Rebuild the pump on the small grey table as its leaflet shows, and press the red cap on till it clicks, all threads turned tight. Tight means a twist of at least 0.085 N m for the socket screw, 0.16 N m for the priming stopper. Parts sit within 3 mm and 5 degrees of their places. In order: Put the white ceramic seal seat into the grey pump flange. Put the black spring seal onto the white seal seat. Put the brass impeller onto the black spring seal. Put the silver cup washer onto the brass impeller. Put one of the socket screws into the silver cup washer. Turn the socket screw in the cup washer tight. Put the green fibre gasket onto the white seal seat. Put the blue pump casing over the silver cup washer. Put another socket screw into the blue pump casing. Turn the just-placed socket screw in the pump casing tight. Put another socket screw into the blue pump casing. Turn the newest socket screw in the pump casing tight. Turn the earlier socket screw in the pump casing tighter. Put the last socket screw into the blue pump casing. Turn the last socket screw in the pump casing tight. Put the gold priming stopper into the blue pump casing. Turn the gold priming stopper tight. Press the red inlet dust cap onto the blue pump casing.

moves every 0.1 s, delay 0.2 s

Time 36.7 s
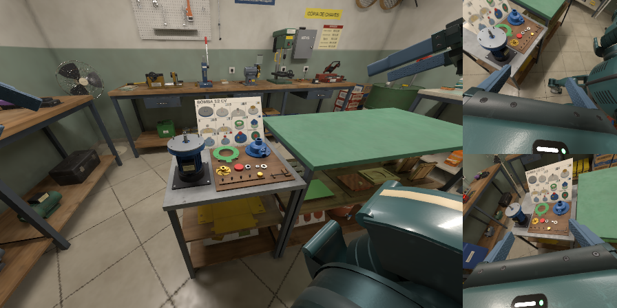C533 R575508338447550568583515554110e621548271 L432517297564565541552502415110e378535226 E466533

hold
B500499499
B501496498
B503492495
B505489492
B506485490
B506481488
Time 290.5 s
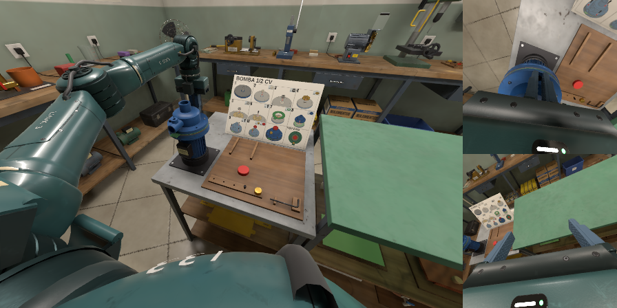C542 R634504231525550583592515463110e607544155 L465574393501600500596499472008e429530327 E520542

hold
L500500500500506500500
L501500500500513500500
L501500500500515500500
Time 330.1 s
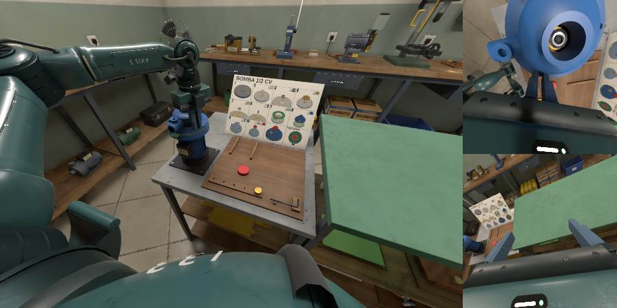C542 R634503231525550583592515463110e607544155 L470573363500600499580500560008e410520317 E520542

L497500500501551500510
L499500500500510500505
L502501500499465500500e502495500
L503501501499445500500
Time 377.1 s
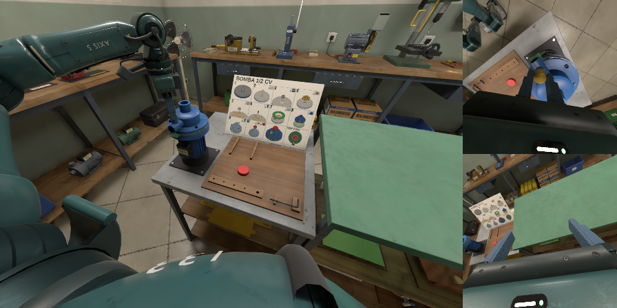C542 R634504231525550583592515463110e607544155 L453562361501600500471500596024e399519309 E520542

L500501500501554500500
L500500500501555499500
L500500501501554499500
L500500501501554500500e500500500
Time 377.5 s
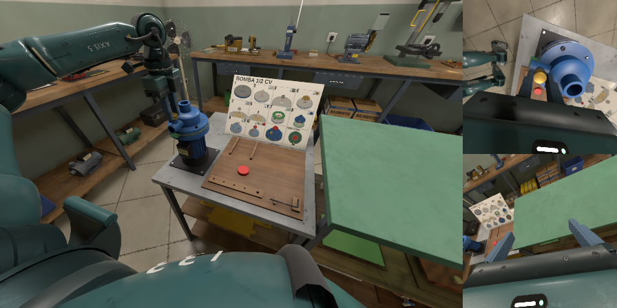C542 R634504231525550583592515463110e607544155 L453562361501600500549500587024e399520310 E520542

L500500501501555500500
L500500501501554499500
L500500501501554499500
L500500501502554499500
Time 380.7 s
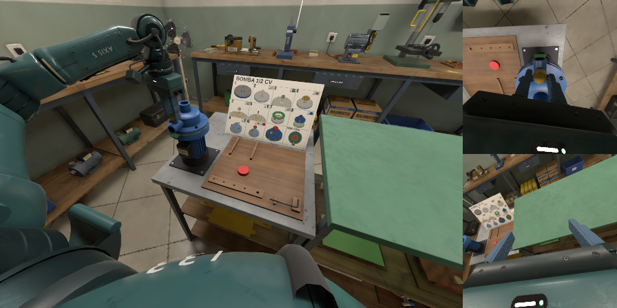C542 R634504231525550583592515463110e607544155 L453562361501600500417501556031e399525311 E520542

L500500500500447500500e499495498
L500500500499446500500
L500500500499446500500
L500501500499446500500
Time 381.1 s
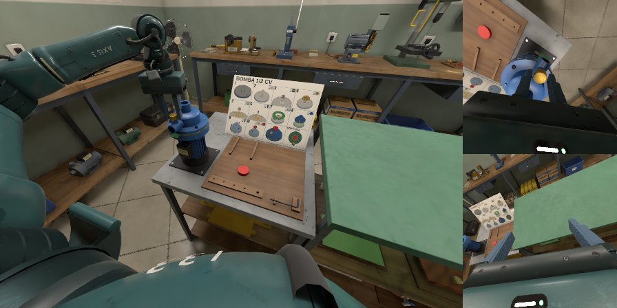C542 R634504231525550583592515463110e607544155 L453562361501600500400501493031e399525311 E520542

L500500500500446500500
L500500500500445500500
L500500500499446500500e500496499
L500500500499446500500
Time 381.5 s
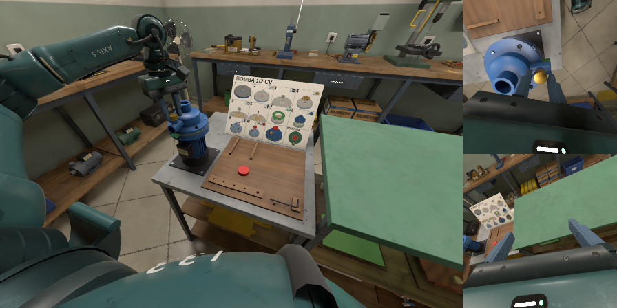C542 R634504231525550583592515463110e607544155 L453562361501600500446501416031e399524311 E520542

L500500500500446500500
L500500500500447500500
L500500500499446500500
L500500500499446500500e501494499
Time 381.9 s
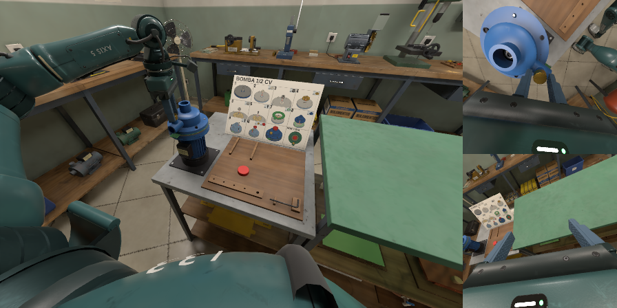C542 R635504231525550583592515463110e607544155 L453562361501600500515500401031e399524310 E520542

L500500500500446500500
L500499500500447500500
L500500500499446500500
L500500500499446500500
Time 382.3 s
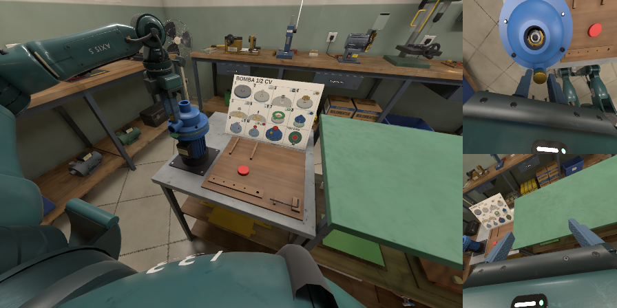C542 R634504231525550583592515463110e607544155 L453562361501600500582499443031e399522310 E520542

L500500500499447500500
L500500500499446500500e500495499
L500500500499446500500
L501500500499446501500
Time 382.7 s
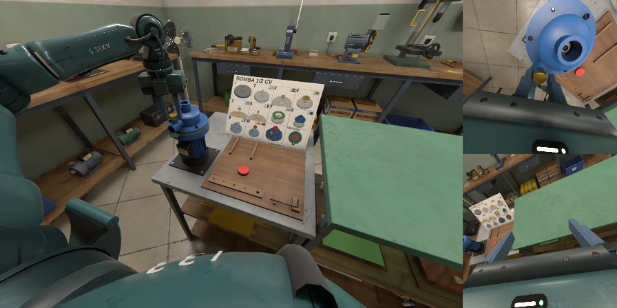C542 R635504231525550583592515463110e607544155 L453562361502600500598499522031e399522310 E520542

L500501500499446501500
L500500500499447500500
L500500500500446500500e500495498
L500500500499446500500
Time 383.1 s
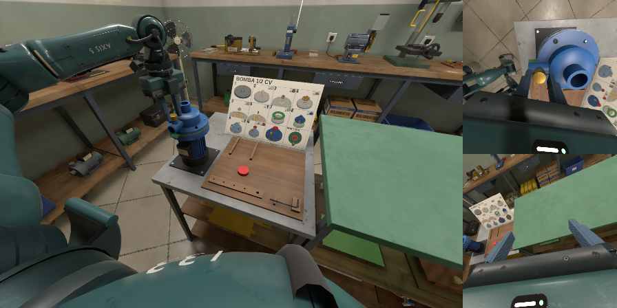C542 R635504231525550583592515463110e607544155 L453562361501600500542500591031e399521310 E520542

L500499500499446500500
L500500500499454500468
L500500500500476500500
hold
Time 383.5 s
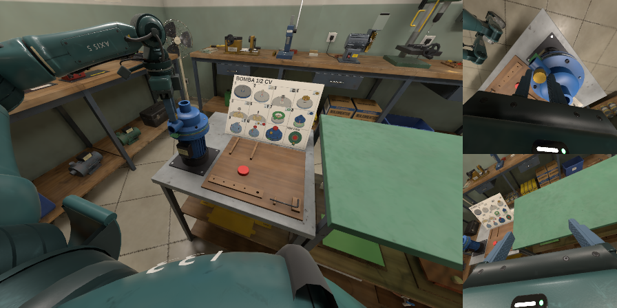C542 R634504231525550583592515463110e607544155 L453562361501600500466501594027e399519309 E520542

hold
L500500500500509500500
L500500500500530500500
L500500500501547500500
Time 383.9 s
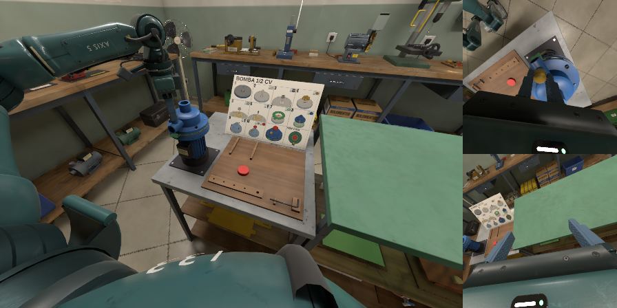C542 R634504231525550583592515463110e607544155 L453562361501600500465501594024e399519309 E520542

L500500500501553500500e500500500
L500500500501553500500
L500500501501554500500
L500500501501555500500
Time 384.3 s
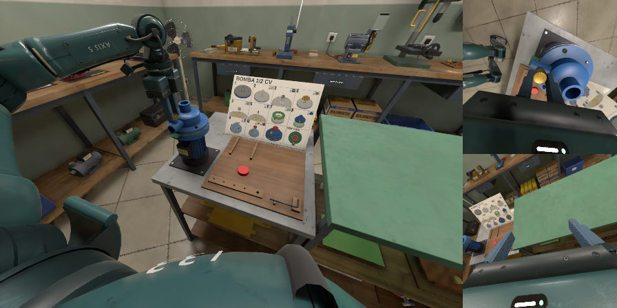C542 R635504231525550583592515463110e607544155 L453562361501600499539500592024e399520310 E520542

L500500501502554499500
L500500501502553499500e498499498
L500500501502554499500
L500500501501555499500
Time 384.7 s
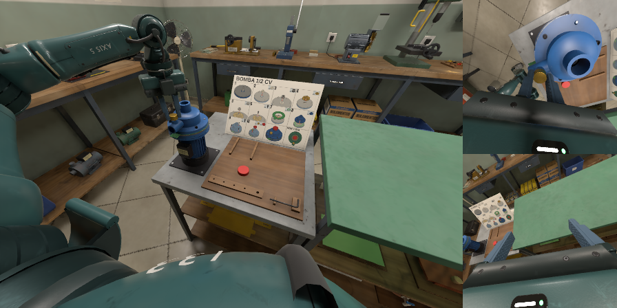C542 R634504231525550583592515463110e607544155 L453562361501600499594500534024e399521310 E520542

L500500501501554499500
L501500501501554499500
L501500501501554499500
L501500501501555499500e500501500
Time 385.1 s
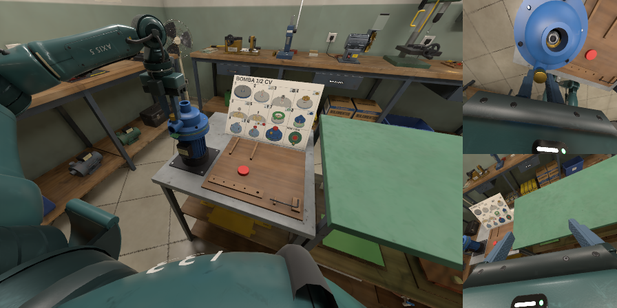C542 R634504231525550583592515463110e607544155 L453562361500600500589500454024e399522310 E520542

L501500501501554499500
L501500501501553499500
L501500501501554499500
L501500501501554499500e500499500
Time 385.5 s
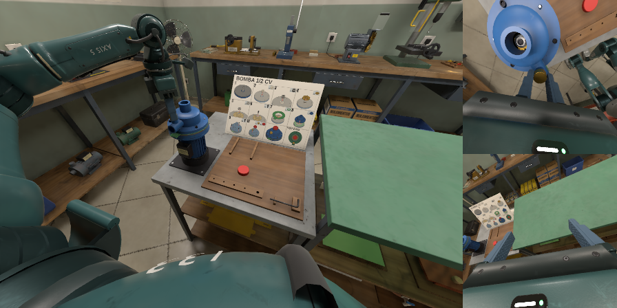C542 R634503231525550583592515463110e607544155 L453562361500600500527500404024e399523310 E520542

L501500500501555499500
L501500500501554499500
L501500500501554499500
L501500500501554499500
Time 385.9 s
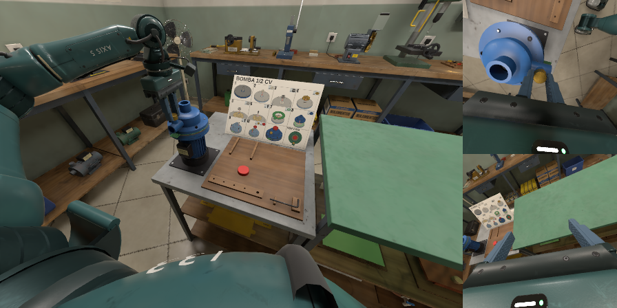C542 R635504231525550583592515463110e607544155 L453562361501600500447500415024e399524310 E520542

L501500500501554500500
L501500500501554500500e500499500
L501500500501554499500
L501500500500554499500
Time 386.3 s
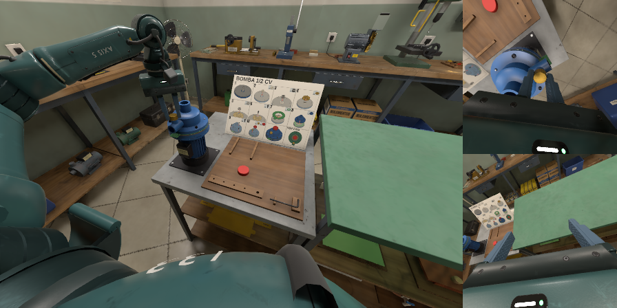C542 R635504231525550583592515463110e607544155 L453562361500600500404500471024e399525311 E520542

L500500500500553500500
L500500500501545499500
L500500500500524499500
L500500500500507500500
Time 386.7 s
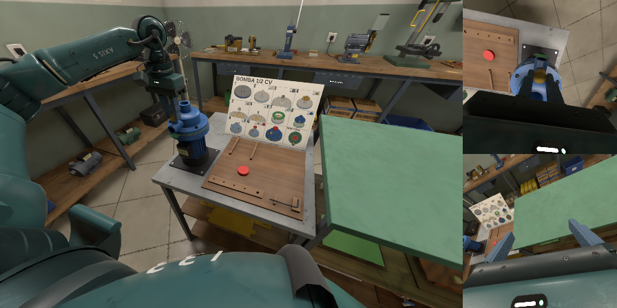C542 R635504231525550583592515463110e607544155 L453563361501600500416501555024e399526311 E520542

hold
hold
L500500500500500500510
L500500500500500500507
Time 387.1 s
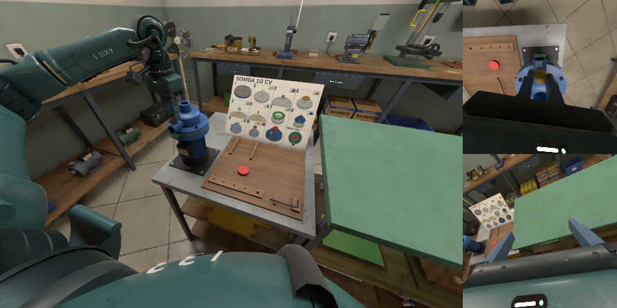C542 R635504231525550583592515463110e607544155 L453563361501600500420501560024e399526311 E520542

hold
hold
L500500500500491500500
L500500500500469500500e500496499
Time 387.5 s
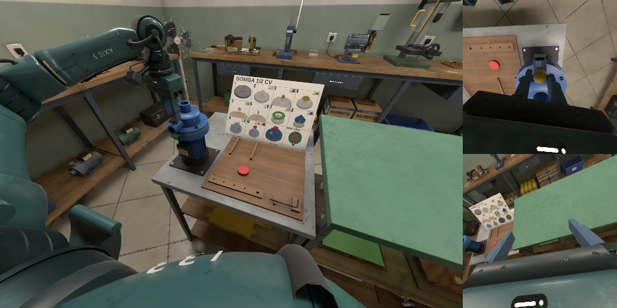C542 R634504231525550583592515463110e607544155 L453563361501600500420501560031e399526311 E520542

L500500500499451500500
L500500500499444500500
L500500500499444500500
L500500500500444500500e500495499
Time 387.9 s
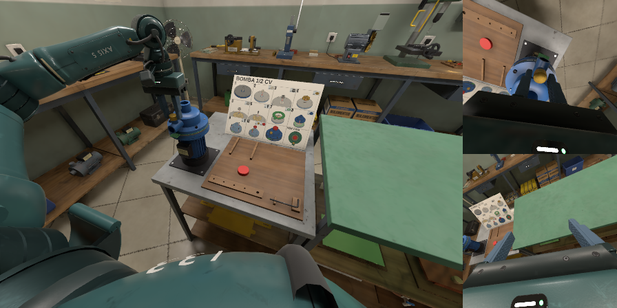C542 R634504231525550583592515463110e607544155 L453563361501600500400501500031e399525311 E520542

L500500500500444500500
L500499499499443500500
L500500500499443500500
L500500500499443500500
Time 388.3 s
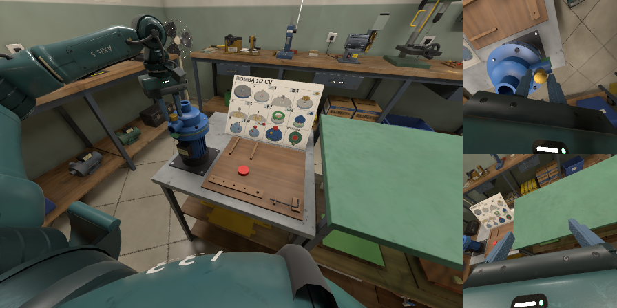C542 R635504231525550583592515463110e607544155 L453562361501600500435501424031e399524311 E520542

L500500500499443500500
L500500500500444500500e500496499
L500500500500444500500
L500500500499443500500
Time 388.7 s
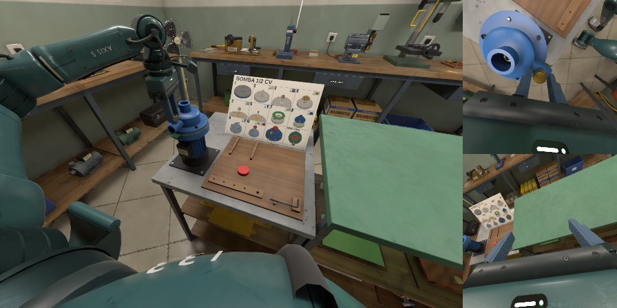C542 R634504231525550583592515463110e607544155 L453562361501600500504500400031e399524311 E520542

L500500500499453500468
L500500500500475500500
hold
hold
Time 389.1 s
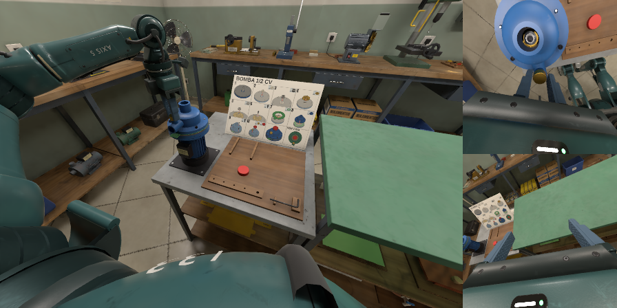C542 R635504231525550583592515463110e607544155 L453562361501600500572499431025e399523310 E520542

hold
hold
L500500500500519500500e501497500
L500500500500537500500
L500500500501543500500
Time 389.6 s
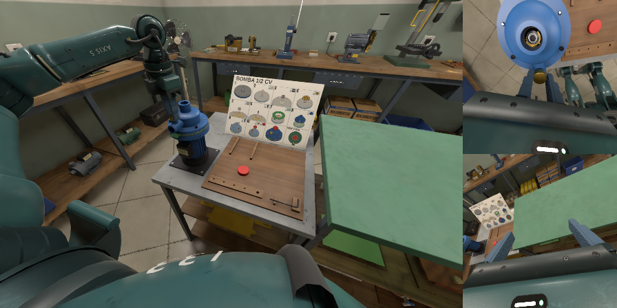C542 R634504231525550583592515463110e607544155 L453562361501600500564499423024e399523310 E520542

L500500500501544500500
L500500500501545500500
L500500500501544500500
L500500500501544500500e499499499
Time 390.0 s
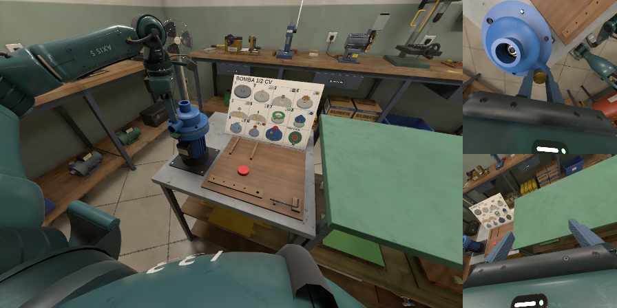C542 R634504231525550583592515463110e607544155 L453562361501600500503499400024e399524311 E520542

L500500501501544500500
L500500501501544500500
L500500501501545499500
L500500501501544499500
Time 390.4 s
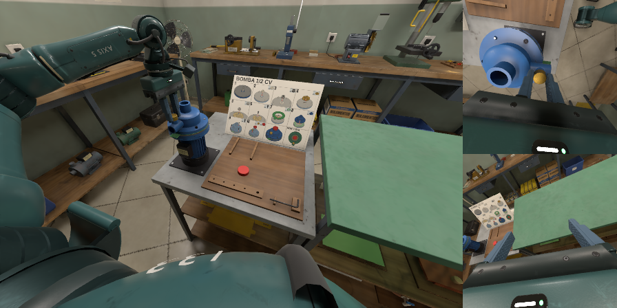C542 R635504231525550583592515463110e607544155 L453563361501600499440500420024e399524311 E520542

L500500501501544499500
L500500501501544499500e499499499
L500500501501544499500
L500500501502544499500
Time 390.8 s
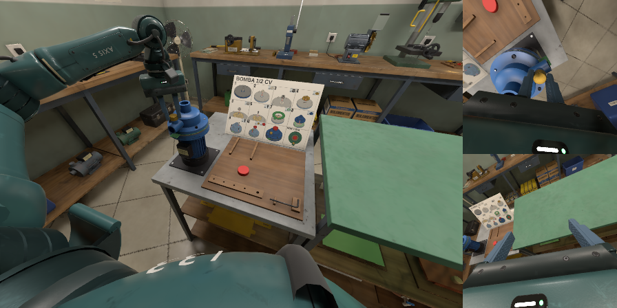C542 R635504231525550583592515463110e607544155 L453563361501600499403500476024e399525311 E520542

L500500501501541499500
L501500501501526499500
hold
hold
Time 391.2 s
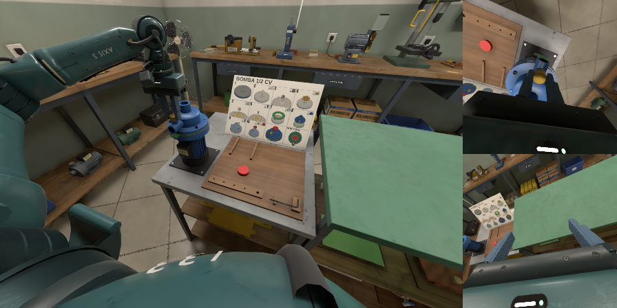C542 R634504231525550583592515463110e607544155 L453563361501600500405501530024e399526311 E520542

hold
L501500501500500500510
L501500501500500500507
hold
hold
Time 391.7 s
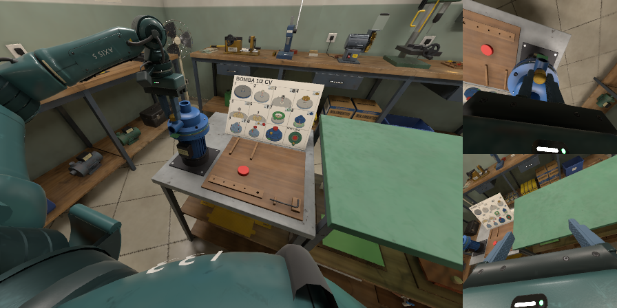C542 R634504231525550583592515463110e607544155 L453563361500600500405500532030e399526311 E520542

L499500500500487499500
L500500500500464500500
L500500500500448500500e500496499
L500500500499444500500
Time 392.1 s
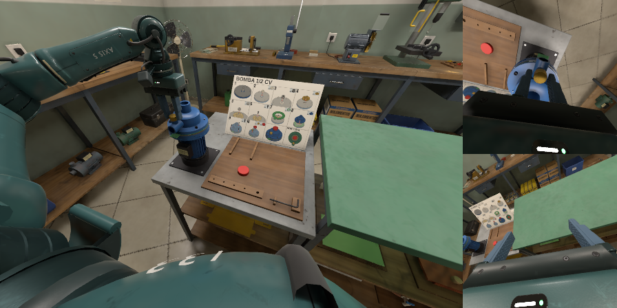C542 R635504231525550583592515463110e607544155 L453563361501600500401501517031e399526311 E520542

L500499500499444500500
L500500500499443500500
L500500500500443500500e499496498
L500500500500443500500
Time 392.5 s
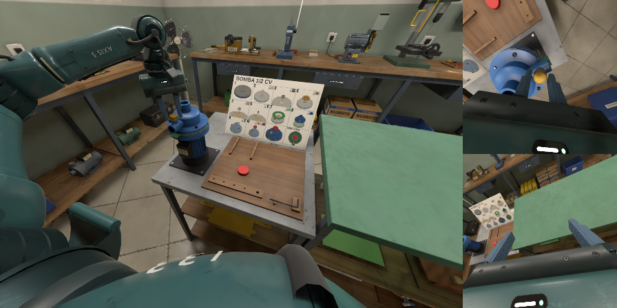C542 R634504231525550583592515463110e607544155 L453562361501600500422501437031e399525311 E520542

L500499500499443500500
L500500500499443500500
L500500500499443500500
L500500500500444500500e500495499
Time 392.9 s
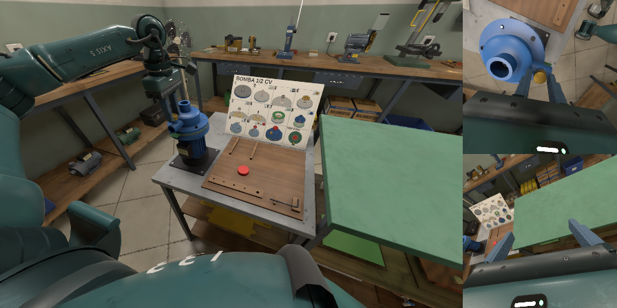C542 R634504231525550583592515463110e607544155 L453562361501600500497500400031e399523310 E520542

L500500500500444500500
L500500499499444500500
L500500500499457500468
L500500500500479500500
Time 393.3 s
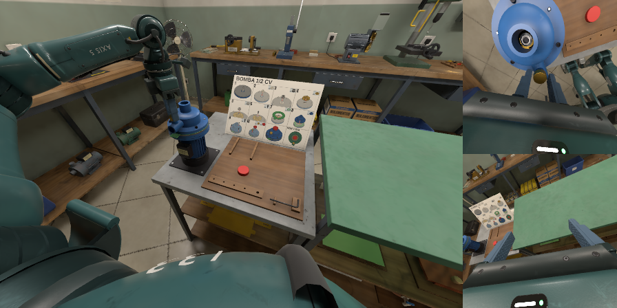C542 R635504231525550583592515463110e607544155 L453562361501600500574499433031e399523310 E520542

L500500500500494500500
hold
hold
hold
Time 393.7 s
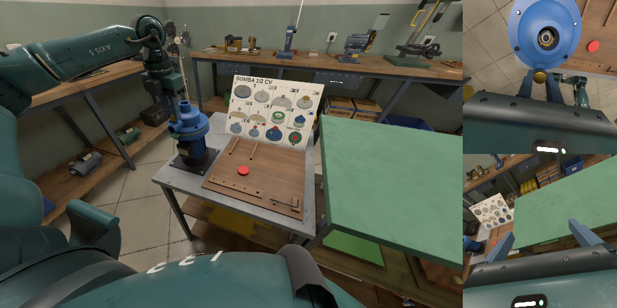C542 R634504231525550583592515463110e607544155 L453562361501600500591499458024e399523310 E520542

L500500500500519500500
L500500500500538500500
L500500500501544500500e500499500
L500500500501544500500
L500500500501544500500
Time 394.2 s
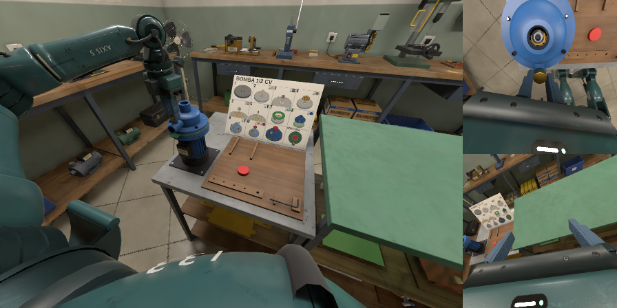C542 R634504231525550583592515463110e607544155 L453562361501600500575499434024e399523310 E520542

L500500500501542500500
L500500500501531500500
L500500500501521500500
L500500500501516500500
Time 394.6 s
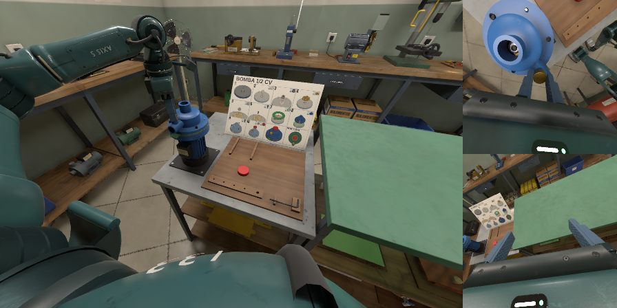C542 R635504231525550583592515463110e607544155 L453563361501600500513500401024e399524310 E520542

L500500500500515500500
L500500500500514500500
L500500500501516500500
L500500500501527500500e500497499
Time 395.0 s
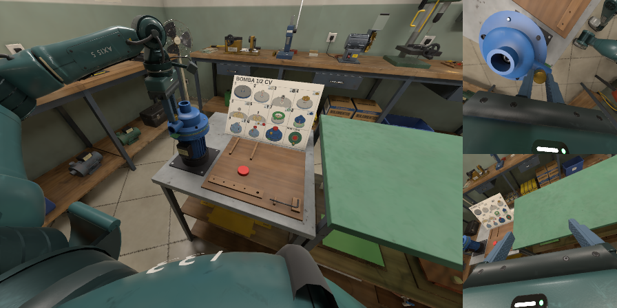C542 R634504231525550583592515463110e607544155 L453563361501600500488500401024e399524311 E520542

L500500500501538500500
L500500500501543500500
L500500501501545500500
L500500501501544499500
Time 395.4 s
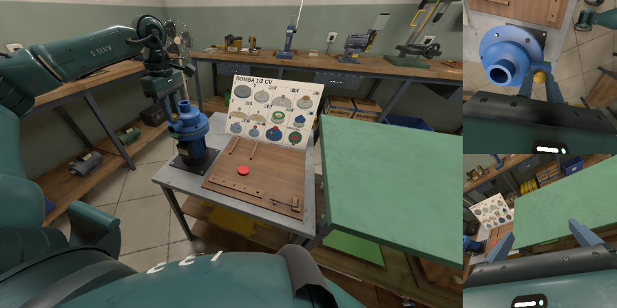C542 R634504231525550583592515463110e607544155 L453562361501600500445500416024e399524311 E520542

L500500501501542499500
L500500500500483500500
hold
hold
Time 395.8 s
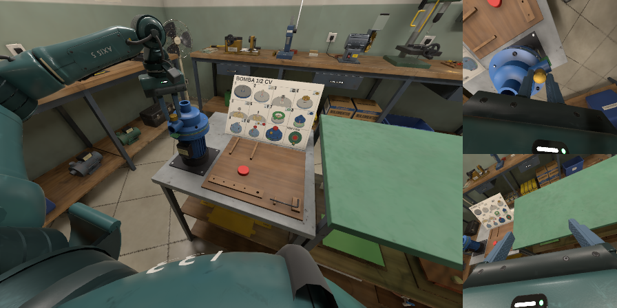C542 R634504231525550583592515463110e607544155 L453562361501600500410501457025e399525311 E520542

hold
hold
L500500500499512501500
L500500500499523501500
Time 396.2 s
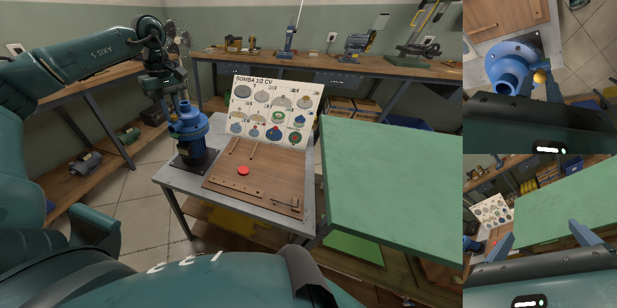C542 R634504231525550583592515463110e607544155 L453562361501600500425501434024e399525311 E520542

L500500500500526500500e501497500
L500500500500524500500
L500500499500516500500
hold
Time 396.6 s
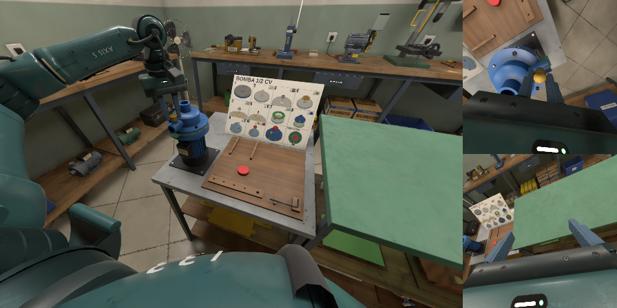C542 R634504231525550583592515463110e607544155 L453562361500600500410500456024e399525311 E520542

hold
L500500500500501500511
hold
hold
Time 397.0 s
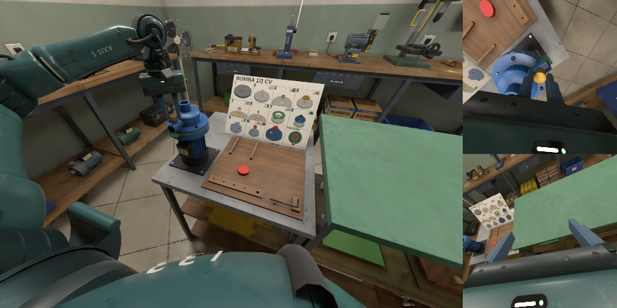C542 R634503231525550583592515463110e607544155 L453562361500600500405500469024e399524311 E520542

hold
hold
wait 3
L503491499499499500500
L509484498499496500500
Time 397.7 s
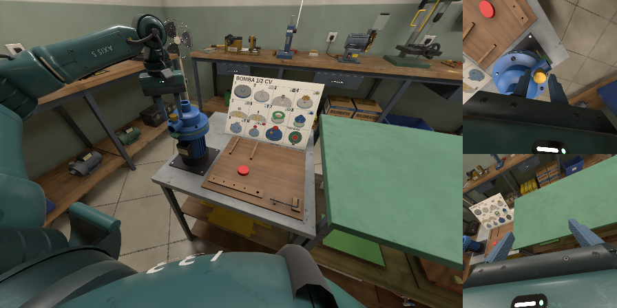C542 R634503231525550583592515463110e607544155 L453562361500600500405500469035e399524311 E520542

L523487495496488498500
L536496491493479497507
L545507489491471495500
L548517489490465492510
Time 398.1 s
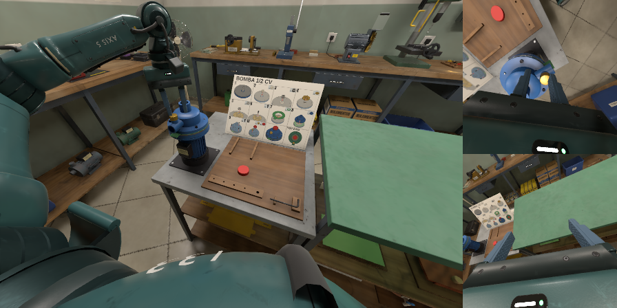C542 R634503231525550583592515463110e607544155 L463558359503600494412500453038e405522315 E520542

L546522490490462490500e508507507
L543525491491462488504e501509503
L541527493493461487500e494512499
L538527495495461486505
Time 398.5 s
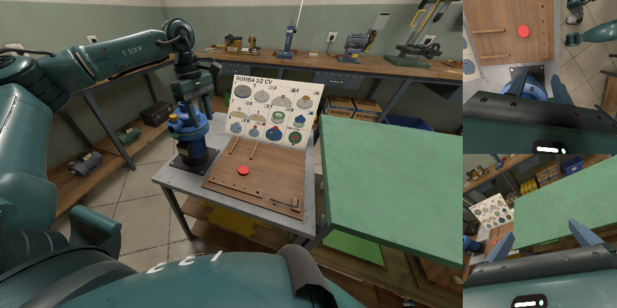C542 R635504231525550583592515463110e607544155 L483567354523596486450500413052e409525318 E520542

L535529497498462486500
L533531498500462486503
L528530500502464486500
L525531500503467487500
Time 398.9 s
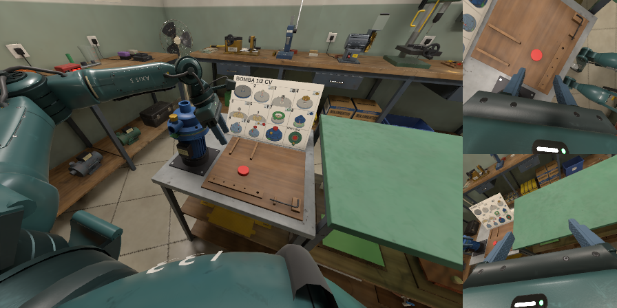C542 R635504231525550583592515463110e607544155 L499579352546589503506500400060e406531317 E520542

L521531500504470489500
L518533500505472490500
L515533501506474491500
L512533501506477493500
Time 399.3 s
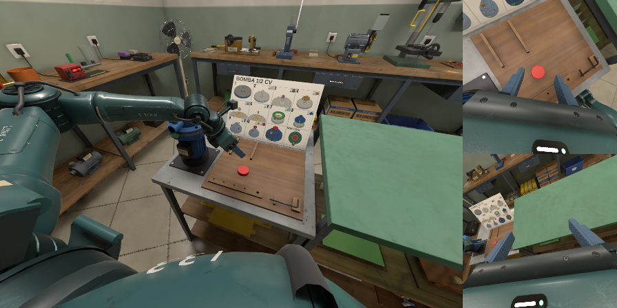C542 R634504231525550583592515463110e607544155 L509593352552580531551500414060e407536318 E520542

L508532501505481494500e516527507
L504524501503488496500e510518504
L501516500502495498500
L500507500
